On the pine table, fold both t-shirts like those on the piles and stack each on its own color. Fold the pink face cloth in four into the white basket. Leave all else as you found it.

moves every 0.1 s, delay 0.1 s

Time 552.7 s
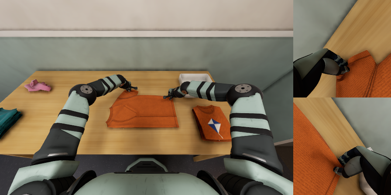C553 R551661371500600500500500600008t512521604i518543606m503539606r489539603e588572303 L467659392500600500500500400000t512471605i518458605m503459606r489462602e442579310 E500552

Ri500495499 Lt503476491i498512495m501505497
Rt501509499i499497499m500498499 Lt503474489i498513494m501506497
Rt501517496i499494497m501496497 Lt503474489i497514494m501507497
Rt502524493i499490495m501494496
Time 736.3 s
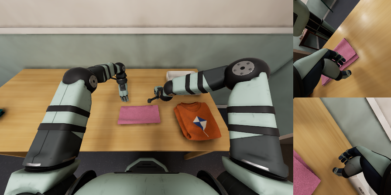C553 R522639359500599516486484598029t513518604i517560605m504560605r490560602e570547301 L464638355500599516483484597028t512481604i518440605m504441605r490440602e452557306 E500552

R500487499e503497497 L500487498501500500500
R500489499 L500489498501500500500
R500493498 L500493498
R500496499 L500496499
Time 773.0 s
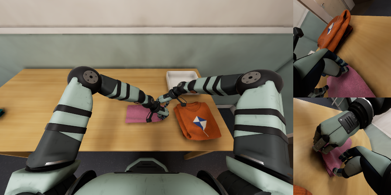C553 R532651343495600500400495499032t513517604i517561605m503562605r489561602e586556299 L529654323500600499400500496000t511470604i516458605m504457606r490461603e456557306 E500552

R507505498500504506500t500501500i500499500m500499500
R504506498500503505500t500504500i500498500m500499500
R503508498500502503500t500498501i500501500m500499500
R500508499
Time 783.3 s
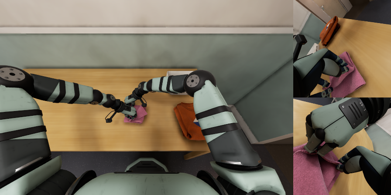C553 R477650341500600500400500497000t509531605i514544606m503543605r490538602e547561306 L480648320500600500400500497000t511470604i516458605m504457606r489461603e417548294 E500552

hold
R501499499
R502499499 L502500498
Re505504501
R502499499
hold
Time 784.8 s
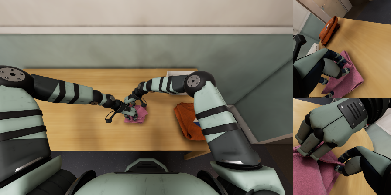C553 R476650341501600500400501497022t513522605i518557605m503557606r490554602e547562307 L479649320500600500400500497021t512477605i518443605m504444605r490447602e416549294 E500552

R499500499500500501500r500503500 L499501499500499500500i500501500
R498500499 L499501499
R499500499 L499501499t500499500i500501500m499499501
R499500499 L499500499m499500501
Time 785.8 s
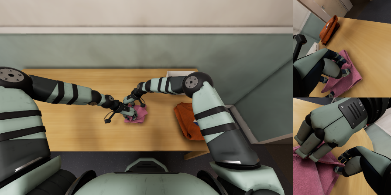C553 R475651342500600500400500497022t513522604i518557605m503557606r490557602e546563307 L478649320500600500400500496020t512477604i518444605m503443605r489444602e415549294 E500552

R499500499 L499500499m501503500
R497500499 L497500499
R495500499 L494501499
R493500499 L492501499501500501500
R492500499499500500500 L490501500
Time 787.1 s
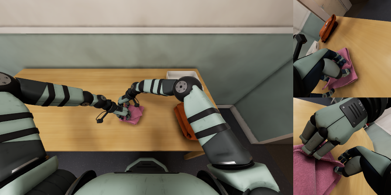C553 R465651342500600499400500496022t513522604i518557605m503557606r490557602e538567306 L466650321500600501400500496020t512477604i518444605m503445605r489444602e409548289 E500552

R494498500 L489499500500501501500
R496498500 L490498500
R499498500 L491498500m500500499
R501497500 L492497500
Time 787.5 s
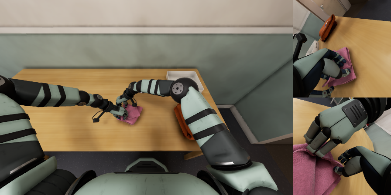C553 R463651342500600499400500497022t513522604i518557605m503557606r490557602e536568305 L461649321499600500400499497019t512477604i518444605m503445605r489444602e408548287 E500552

R501495499 L492495500m501500499
R501493499 L493493500m501500500
R502492499 L493492500
R502491499 L493491499
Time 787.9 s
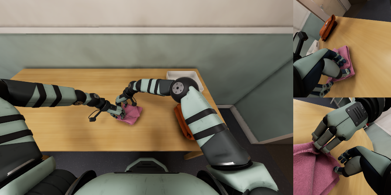C553 R463649343500600499400500497022t513522604i518557605m503557606r490557602e536566305 L458648321499600500400499497020t512477604i518444605m504445605r489444602e406546285 E500552

R502489499 L493490499
R503488499 L494489499
R503487499 L495488499
R504487499 L496487500
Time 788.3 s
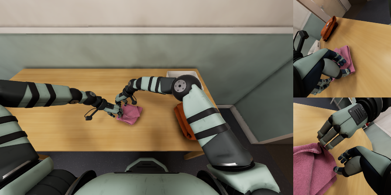C553 R464644343500600499400500497022t513522604i518557605m503557606r490557602e538563305 L455643322499600501400499497020t512477604i518444605m504445605r489444602e405544282 E500552

R504488499 L496488499
R503491499 L497490499
R502494499 L499493499
R502496499
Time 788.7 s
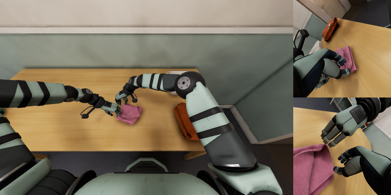C553 R464640343500600499400500497022t513522604i518557605m503557606r490557602e539560305 L454639322499600501400500497020t512477604i518444605m504445605r489444602e404542279 E500552

hold
hold
L500499499
Rt500499500i500501500m500501500r500501500
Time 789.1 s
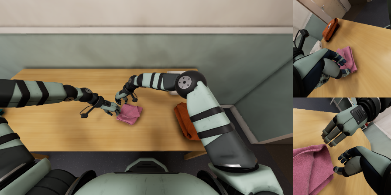C553 R465640343500600499400500497022t513522604i518557605m503557606r490557602e539560305 L454639322499600500400499497020t512477604i518444605m504445605r489444602e404541279 E500552

R504499497500502500500t500498500i500502500m500502500r500502500 L498498499
R508498494500503500500 L495497499
R513497490501506502500 L489495500
R517497487501508503500 L485493500
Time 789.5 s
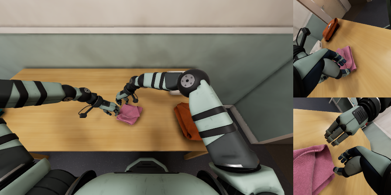C553 R467640341499600500400499501026t512520604i518558605m503559606r490559602e543557304 L451638322500600500400500497020t512477604i518444605m504445605r489444602e403541277 E500552

R520497485501509503500 L482492500
R520497485500510503500 L481492500
R520497485500510503500 L480492501500499500500
R519498486500510503500 L480491501
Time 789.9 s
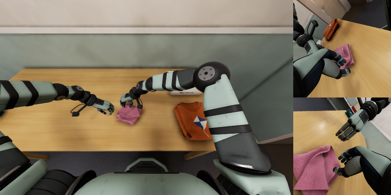C553 R476639335494600501402494517026t512520604i518559605m503559606r490559602e553551304 L442635322500600500400500496020t512477604i518444605m504445605r489444602e400540274 E500552

R519500487501510503500 L480491501e493502492
R518500488501511503500 L480491502500499500500
R517503489501511503500e520500499 L480491503499497500500
R517506490501511503500e519503500 L480491504500495500500
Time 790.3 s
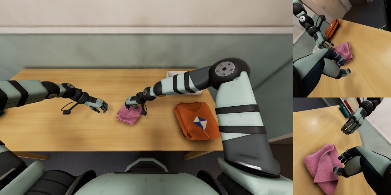C553 R482639331491599504405490530026t512520604i518559605m503559606r490559602e562549303 L434631324500600500400500494020t512477604i518444605m504445605r489444602e397540270 E500552

R517510490501511503500e516508502 L480491505500494500500
R516512491501511503500e513508502 L481490506500494500500
R514514492501510503500 L481491506500495501500
R512514494501509503500 L484492506500496501500
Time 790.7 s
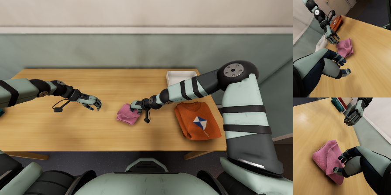C553 R488644327487599507412485544026t512520604i518559605m503559606r490559602e568552304 L425628326500600500401500486020t512477604i518444605m504445605r489444602e395540266 E500552

R510512495501507502500 L488493505500497500500
R507508496501505501500 L492495503500497500500
R503504498 L496497501
hold
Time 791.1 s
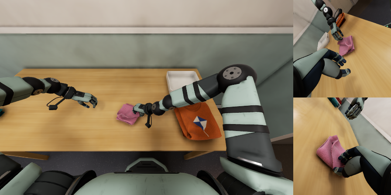C553 R491648326486599509416483551026t512520604i518559605m503559606r490559602e569555304 L421626328500600500402500482020t512477604i518444605m504445605r489444602e395540266 E500552

hold
hold
R502501499
R502502499500500501500
R501505499
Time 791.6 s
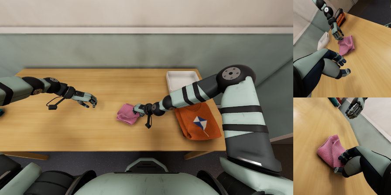C553 R491649326486599509416483551026t512520604i518559605m503559606r490559602e570555305 L421626328500600500402500482020t512477604i518444605m504445605r489444602e395540266 E500552

R501507499
R501508499
R502507499
R502506499500500501500
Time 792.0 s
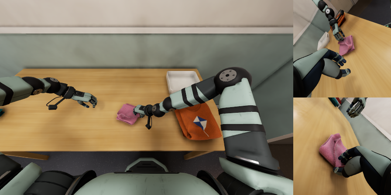C553 R491652326485599509416483551026t512520604i518559605m503559606r490559602e570558305 L421626328500600500402500482020t512477604i518444605m504445605r489444602e395540266 E500552

R501504499
R501502499
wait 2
R501500499t500504500i500496500m500496500r500497500
R502500499t500506500i500495500m500495500r500495500
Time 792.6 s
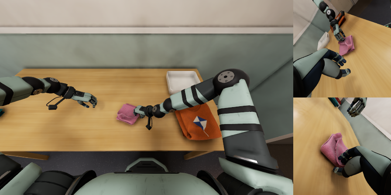C553 R491653326485598509416482551025t512521604i518558605m503558605r490559602e570559306 L421626328500600500402500482020t512477604i518444605m504445605r489444602e395540266 E500552

R503500498i500495500m500495500
Rt500505500i500495500m500495500r500495500
R502500498t500504500i500495500m500494500r500495500
R502500498t500504500i500495500m500494500r500495500
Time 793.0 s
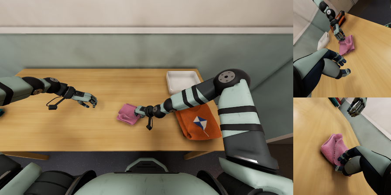C553 R492653326485598509416482551012t513527605i518552606m503552606r490552602e570559306 L421626328500600500402500482020t512477604i518444605m504445605r489444602e395540266 E500552

R503500498500500499500t500504500i500494500m500494500r500495500
R503500498t500505500i500494500m500494500r500495500
Rt500505500i500493500m500494500r500495500
R502500498t500505500i500493499m500493499r500495500
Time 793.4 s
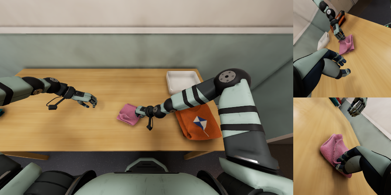C553 R492653325485599509416483551003t513531605i518546606m503546607r489546602e571559306 L421626328500600500402500482020t512477604i518444605m504445605r489444602e395540266 E500552

Rt500506500i500493498m500492499r500495500
Rt500508499i499493498r500495500
Rt501510497m501495497r500495500
Rt502519493i498490496m501492496
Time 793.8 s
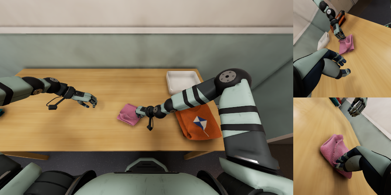C553 R492653325485599509416483551000t512530606i518543606m502543608r489541602e571559306 L421626328500600500402500482020t512477604i518444605m504445605r489444602e395540266 E500552

Rt503527488i498485493m502490494
Rt503527488i498485493
hold
Rm498490495
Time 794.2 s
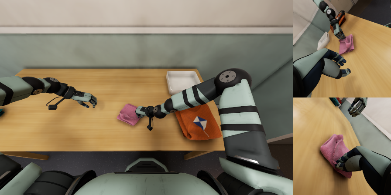C553 R492653325486599509416483551000t514533605i518541605m506543607r489539602e571559305 L421626328500600500402500482020t512477604i518444605m504445605r489444602e395540266 E500552

hold
hold
hold
hold
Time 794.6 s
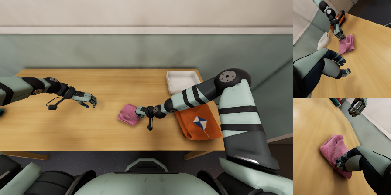C553 R492653325485599509415483551000t512533605i519541605m501541606r489538602e571559305 L421626328500600500402500482020t512477604i518444605m504445605r489444602e395540266 E500552

R501498499
R501496499
R500493499
R499491500
R499490500
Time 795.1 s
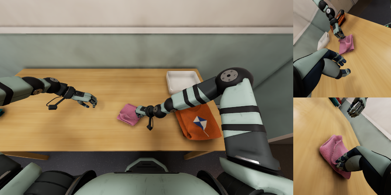C553 R492651325485599509416483551000t512533605i519541605m501541606r489539602e571557305 L421626328500600500402500482020t512477604i518444605m504445605r489444602e395540266 E500552

R498490501
R498490501499501500500
R497489502499503499500
R496490503499503498500
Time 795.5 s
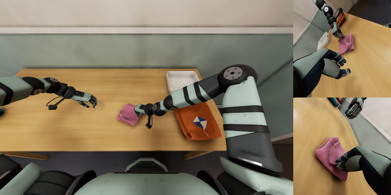C553 R491646326487599508417484553000t512533605i519541605m501541606r489539602e569553304 L421626328500600500402500482020t512477604i518444605m504445605r489444602e395540266 E500552

R495491504499503498500
R495492505499503498500
R496493505
R497494503500502499500
